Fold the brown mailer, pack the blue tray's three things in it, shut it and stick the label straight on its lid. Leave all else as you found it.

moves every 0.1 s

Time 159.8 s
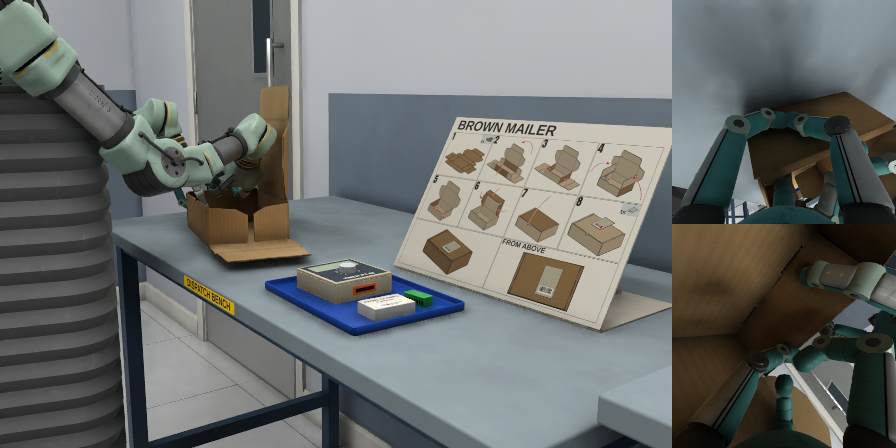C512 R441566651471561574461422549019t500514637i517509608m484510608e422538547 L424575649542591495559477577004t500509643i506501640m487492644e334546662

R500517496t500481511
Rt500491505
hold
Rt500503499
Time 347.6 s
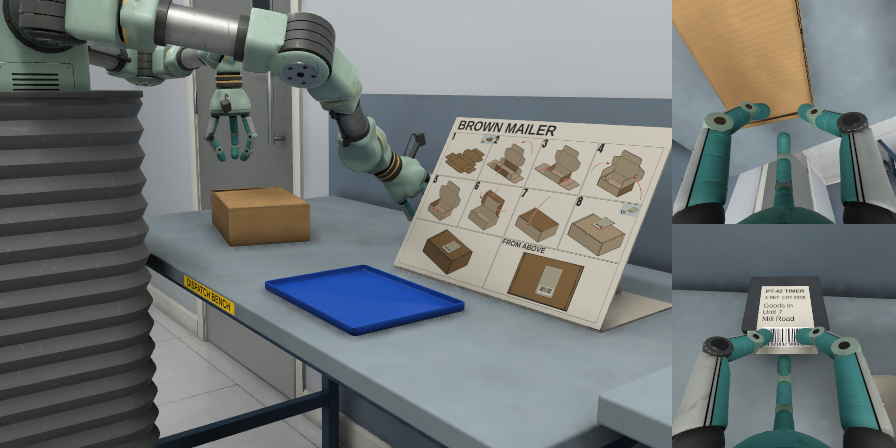C512 R552565604566554552532542415030t500477646i520511647m480512646e487490523 L442543646503600502416504447037t500527647i523487646m477487646e382491684

Rm504498500
Rt500505500i496498500m504498500
Rt500505500i495497500m504497500
Ri495497500m504497500
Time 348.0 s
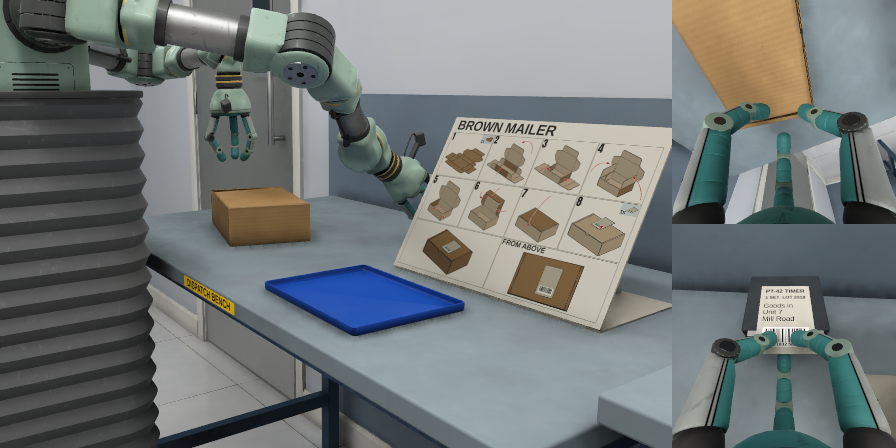C512 R552565604566554552532542415019t500483646i515508647m484509647e487490523 L442543646503600502416504447037t500527647i523487646m477487646e382491684

Rt500505500i495497500m504497500
Rt500505500i495497500m504498500
Ri495497500m504498500
Rt500505500i495497499m504498500
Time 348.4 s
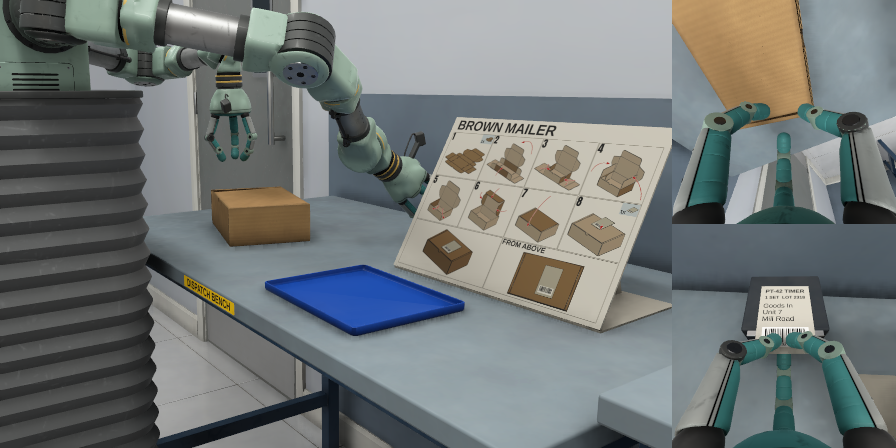C512 R552565604566554552532542415009t500488646i510505648m488507647e487490523 L442543646503600502416504447037t500527647i523487646m477487646e382491684

Rt500505500i494497499m505497500
Rt500505500i493498499m506497499
Rt500505500m502499499
Rt500503498i494498496m506497496
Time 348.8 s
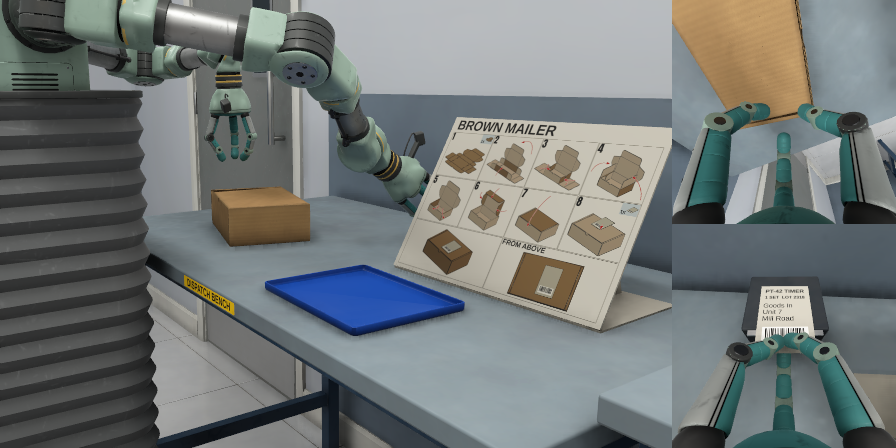C512 R552564604566554552532542415004t500493647i508503648m488507648e487490523 L442543646503600502416504447037t500527647i523487646m477487646e382491684

Rt500507495i488495492m513493492
Rt500511493i483491488m519489489
Rt500512493i482491488m519489488
Rm518490489
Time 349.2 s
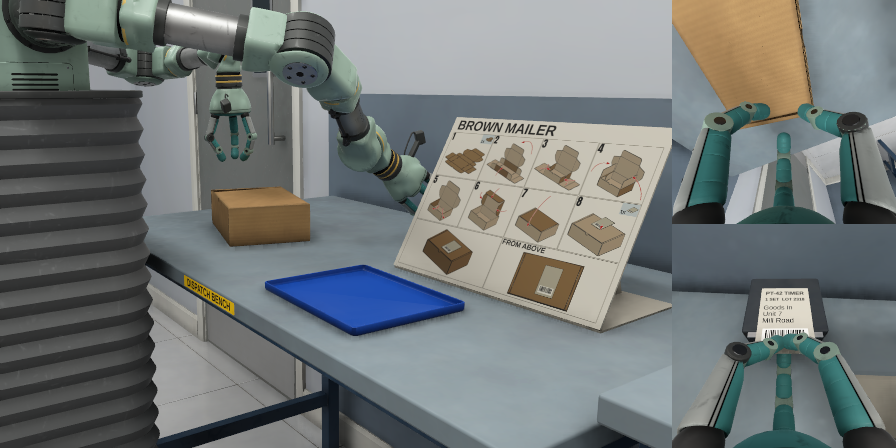C512 R552564604566554552532543415001t500493646i507502646m491505646e487490523 L442543646503600502416504447037t500527647i523487646m477487646e382491684

hold
hold
hold
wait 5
R498496499
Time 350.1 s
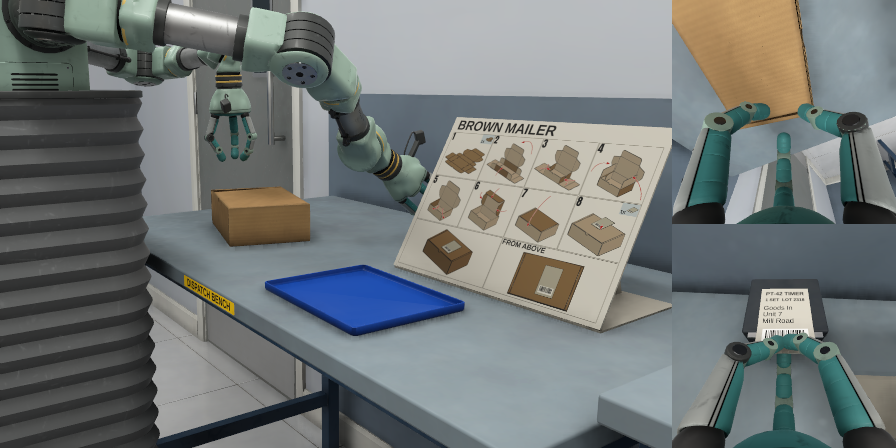C512 R552564604566553552532543415000t500493646i507502646m491505646e487490522 L442543646503600502416504447037t500527647i523487646m477487646e382491684

R497489498
R495481497
R492473494
R488464491
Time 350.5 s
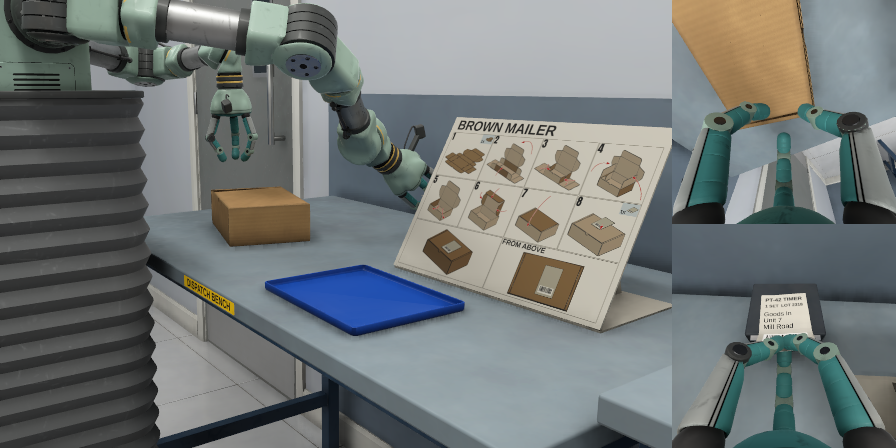C512 R552560604566554552532543415000t500493646i506502646m494504645e488486521 L442543646503600502416504447037t500527647i523487646m477487646e382491684

R487458490t500508496i488495493m509494495
R486457489e502470481
R486457490e501473480 Le501502499
R486457489m509494494e500474481
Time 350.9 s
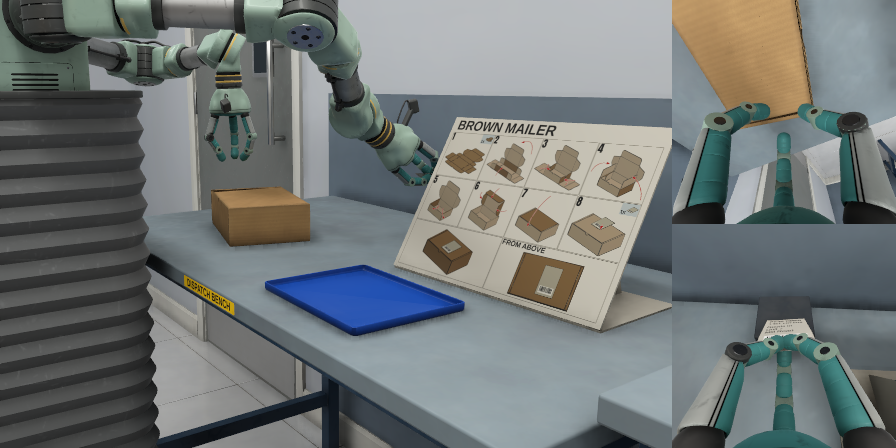C512 R548547601566554552532543415000t500493646i506502646m493504646e488476514 L442543646503600502416504447037t500527647i523487646m477487646e382491684

R486458490e499473484
R489469493e499480490
R492482496
R496492498
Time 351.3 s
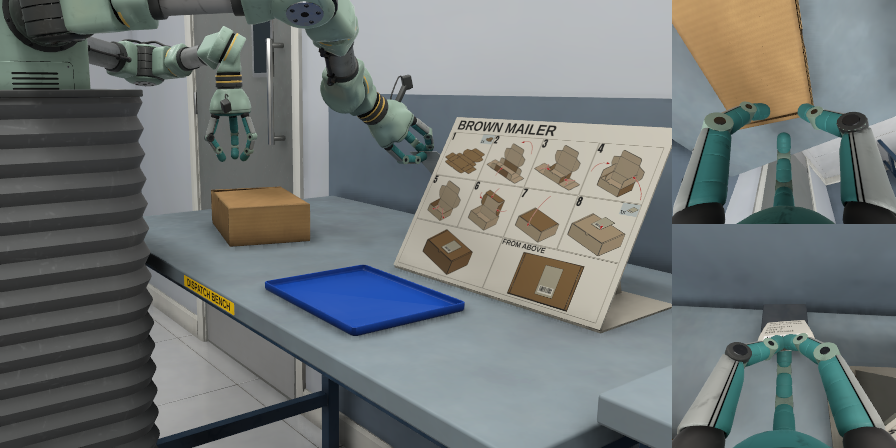C512 R544536598566554552532542415000t500493646i506502646m493504645e488469509 L442543646503600502416504447037t500527647i523487646m477487646e382491684

hold
hold
hold
hold
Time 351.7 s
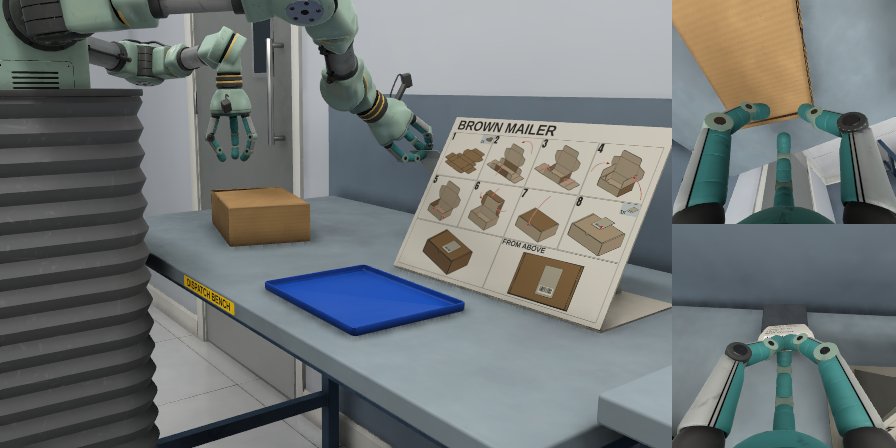C512 R544536598566554552532542415000t500493646i506502646m493504645e488468508 L442543646503600502416504447037t500527647i523487646m477487646e382491684

hold
hold
R498498500
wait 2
B496502498
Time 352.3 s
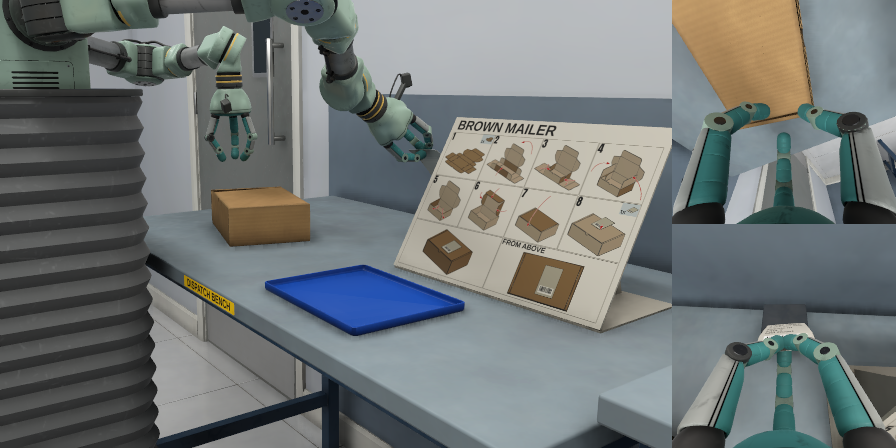C512 R544536598566554552532542415000t500493646i506502646m493504645e488468508 L442543646503600502416504447037t500527647i523487646m477487646e382491684

B485508492
B472516484
B461522478
B456524476
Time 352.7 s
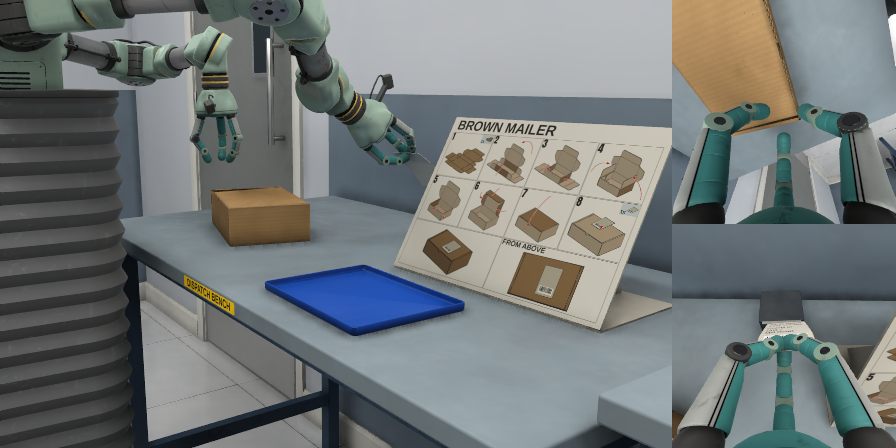C512 R531536588568554549527543414000t500493646i506502646m493504645e474468501 L432543640503600502413504451037t500527647i523487646m477487646e375491682

B458523478
B467518482
B481510489
hold
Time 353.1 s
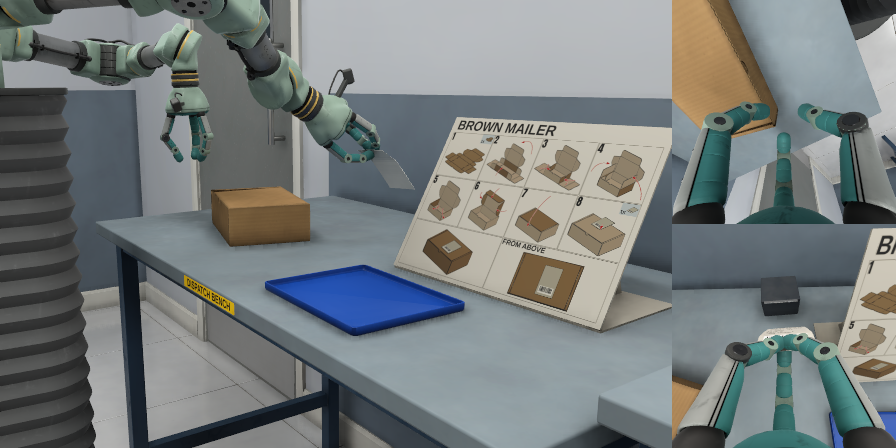C512 R517534579571554545524542413000t500493646i506502646m493504645e455468496 L420542636504600502411505455037t500527647i523487646m477487646e366492679

hold
hold
hold
hold
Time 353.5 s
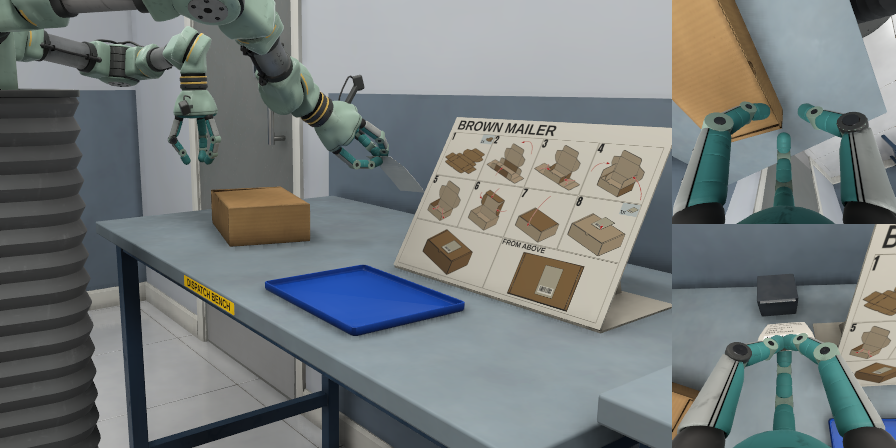C512 R520537579570555545523542413000t500493646i506502646m493504645e455468495 L424543636503600502411504455037t500527647i523487646m477487646e367491680

hold
hold
hold
hold
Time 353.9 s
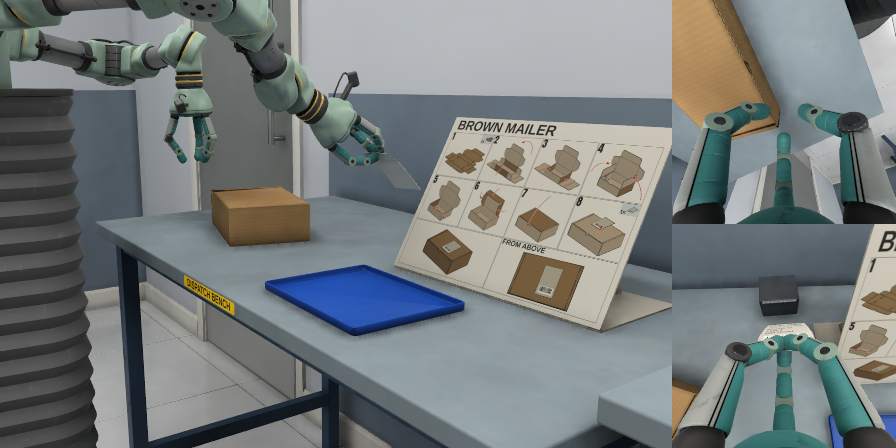C512 R519536579571554545524542413000t500493646i506502646m493504645e455468495 L422543636503600502411504455037t500527647i523487646m477487646e366491680

hold
hold
hold
hold
